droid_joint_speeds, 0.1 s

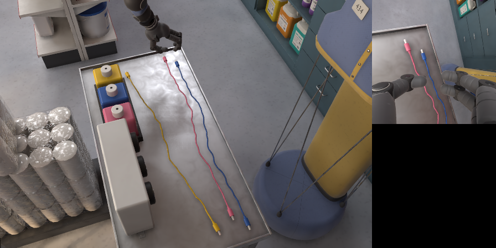R joints 102 55 -140 88 -74 23 -39, 585 -600 161, -45 3 -89, -81 41 42, 28, tips 0 -26 159, 15 25 160, -15 25 160. Torso joints 902. Camera 995 572 1275, -22 -54 -81, -92 38 0

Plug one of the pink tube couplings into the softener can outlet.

[-0.48, 0.34, 0.45, 0.09, 0.22, -0.95, -0.54, 0.81, 0.000, 0.000, 0.000, 0.000, 0.000, 0.000, 0.000, 0.000, 0.000, 0.093]
